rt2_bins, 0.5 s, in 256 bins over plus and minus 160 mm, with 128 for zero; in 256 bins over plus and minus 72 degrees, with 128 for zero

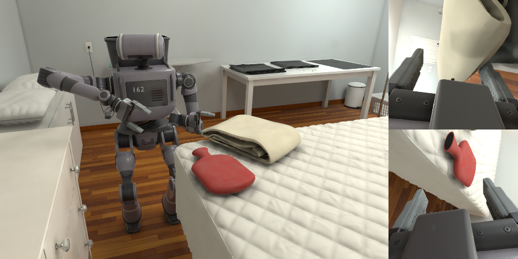R 477 -67 967, 51 73 -46, 28 36 89, 94. L 373 297 871, 56 83 -4, 0 -5 -100, 94. Camera 1703 -198 1418, -89 27 -38, 29 96 -1

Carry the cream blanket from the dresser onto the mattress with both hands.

0 130 92 130 122 131 112 0 128 128 128 128 128 128 1
